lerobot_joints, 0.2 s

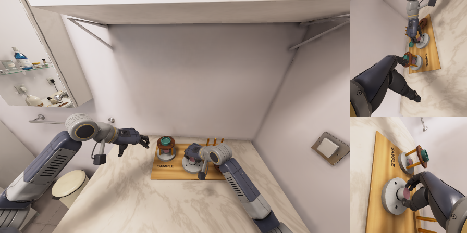R joints 28 38 -53 95 34 -70 -32, 558 -68 62, 36 -12 -93, 50 86 8, 31, tips 16 24 124, 24 71 125, 6 69 125, -10 41 61, -21 40 55. L joints 61 69 -59 110 79 -83 -27, 478 211 206, 26 12 -96, -50 87 -3, 96, tips 15 12 123, 23 -106 124, 6 -106 125, -10 -40 66, -21 -39 60. Torso joints 576. Base. Camera 123 6 610, 85 5 -53, 6 -100 0
{"right_j1.pos": 28.2, "right_j2.pos": 38.1, "right_j3.pos": -53.3, "right_j4.pos": 95.5, "right_j5.pos": 34.5, "right_j6.pos": -69.7, "right_j7.pos": -31.9, "right_grip.pos": 32, "right_thumb_x.pos": 15.6, "right_thumb_y.pos": 23.6, "right_thumb_z.pos": 124.2, "right_index_x.pos": 23.9, "right_index_y.pos": 70.9, "right_index_z.pos": 125.2, "right_middle_x.pos": 6.0, "right_middle_y.pos": 68.7, "right_middle_z.pos": 124.6, "right_ring_x.pos": -9.8, "right_ring_y.pos": 40.9, "right_ring_z.pos": 60.7, "right_little_x.pos": -21.4, "right_little_y.pos": 40.4, "right_little_z.pos": 55.2, "left_j1.pos": 61.0, "left_j2.pos": 69.3, "left_j3.pos": -59.0, "left_j4.pos": 109.6, "left_j5.pos": 78.6, "left_j6.pos": -83.2, "left_j7.pos": -26.5, "left_grip.pos": 100, "left_thumb_x.pos": 15.0, "left_thumb_y.pos": 12.3, "left_thumb_z.pos": 123.0, "left_index_x.pos": 23.2, "left_index_y.pos": -105.5, "left_index_z.pos": 124.3, "left_middle_x.pos": 5.9, "left_middle_y.pos": -106.2, "left_middle_z.pos": 125.3, "left_ring_x.pos": -9.8, "left_ring_y.pos": -40.1, "left_ring_z.pos": 66.0, "left_little_x.pos": -21.1, "left_little_y.pos": -39.2, "left_little_z.pos": 59.8, "t1.pos": 576.0, "forward.pos": 0.0, "left.pos": 0.0, "turn_left.pos": 0.0}

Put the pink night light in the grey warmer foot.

{"right_j1.pos": 28.9, "right_j2.pos": 36.9, "right_j3.pos": -53.5, "right_j4.pos": 96.1, "right_j5.pos": 33.9, "right_j6.pos": -68.2, "right_j7.pos": -32.7, "right_grip.pos": 17, "right_thumb_x.pos": 16.5, "right_thumb_y.pos": 28.4, "right_thumb_z.pos": 123.3, "right_index_x.pos": 23.9, "right_index_y.pos": 67.7, "right_index_z.pos": 124.8, "right_middle_x.pos": 6.0, "right_middle_y.pos": 68.1, "right_middle_z.pos": 124.5, "right_ring_x.pos": -9.9, "right_ring_y.pos": 41.0, "right_ring_z.pos": 60.3, "right_little_x.pos": -21.0, "right_little_y.pos": 40.1, "right_little_z.pos": 55.6, "left_j1.pos": 61.0, "left_j2.pos": 69.3, "left_j3.pos": -58.9, "left_j4.pos": 109.7, "left_j5.pos": 78.6, "left_j6.pos": -83.2, "left_j7.pos": -26.5, "left_grip.pos": 100, "left_thumb_x.pos": 15.0, "left_thumb_y.pos": 11.9, "left_thumb_z.pos": 123.1, "left_index_x.pos": 23.3, "left_index_y.pos": -105.6, "left_index_z.pos": 124.3, "left_middle_x.pos": 6.0, "left_middle_y.pos": -106.2, "left_middle_z.pos": 125.3, "left_ring_x.pos": -9.8, "left_ring_y.pos": -40.0, "left_ring_z.pos": 66.1, "left_little_x.pos": -20.9, "left_little_y.pos": -39.3, "left_little_z.pos": 59.7, "t1.pos": 576.0, "forward.pos": 0.0, "left.pos": 0.0, "turn_left.pos": 0.0}
